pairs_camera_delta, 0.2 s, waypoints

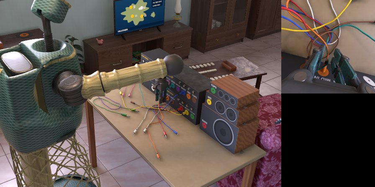R 137 39 2430, -1 86 51, -55 -43 72, 30. Base. Camera 1350, 1 -86 -52

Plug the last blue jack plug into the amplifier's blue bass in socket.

position x=-8 y=-15 z=-25 rotation rx=+0.0 ry=+3.8 rz=+2.4 grip=+1 | base forward=+0 left=+0 turn_left=+0.0
